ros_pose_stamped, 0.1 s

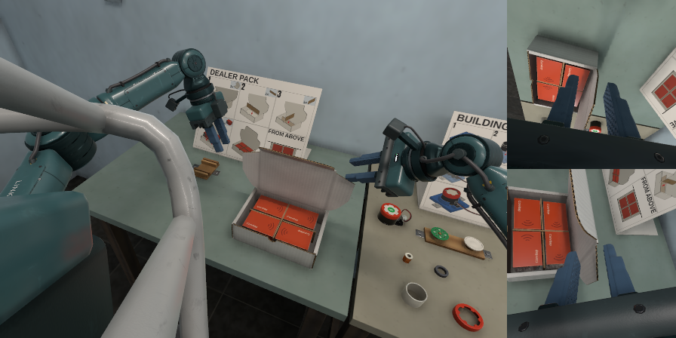R 581 -139 1024, 35 69 -63, 87 0 49, 28. L 600 195 984, 1 -36 -93, 100 3 0, 30. Base. Camera 75 -97 1387, 72 27 -63, 38 -92 4
right_pose: {position: {x: 0.5807, y: -0.1389, z: 1.0241}, orientation: {x: -0.567, y: -0.703, z: -0.421, w: 0.087}}
right_gripper: {position: 0.0280}
left_pose: {position: {x: 0.6003, y: 0.1946, z: 0.9836}, orientation: {x: 0.684, y: 0.706, z: -0.128, w: 0.131}}
left_gripper: {position: 0.0301}
base: {forward: 0.0000, left: 0.0000, turn_left: 0.000}

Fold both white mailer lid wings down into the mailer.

right_pose: {position: {x: 0.5924, y: -0.1508, z: 1.0161}, orientation: {x: -0.605, y: -0.702, z: -0.359, w: 0.110}}
left_pose: {position: {x: 0.6005, y: 0.1940, z: 0.9831}, orientation: {x: 0.684, y: 0.706, z: -0.130, w: 0.134}}
base: {forward: 0.0001, left: 0.0001, turn_left: 0.000}
